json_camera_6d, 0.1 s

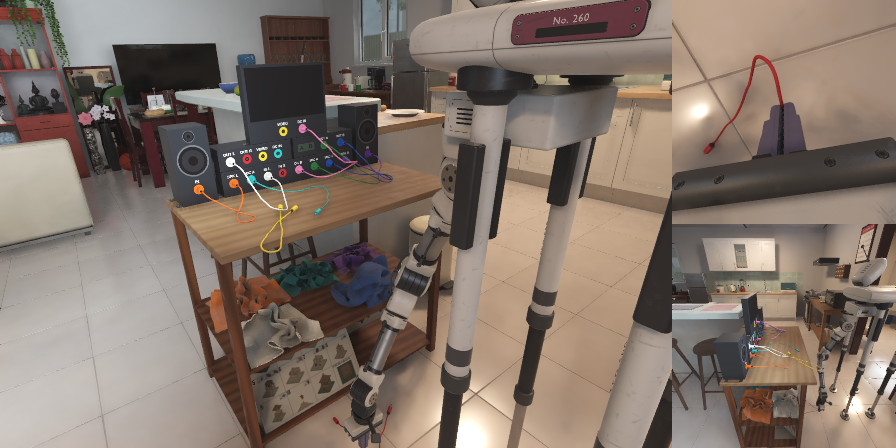R 85 684 1179, 2 91 42, -84 24 -49, 3. Base. Camera 1209, -5 -92 -39
{"arm": {"position": [0.085, 0.684, 1.179], "rotation": [0.545, 0.345, -0.764, -0.838, 0.245, -0.487], "gripper": 0.003}, "base": [0.000, 0.000, 0.000]}

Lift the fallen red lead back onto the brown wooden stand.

{"arm": {"position": [0.084, 0.665, 1.171], "rotation": [0.545, 0.344, -0.764, -0.838, 0.244, -0.487], "gripper": 0.004}, "base": [0.000, 0.000, 0.000]}
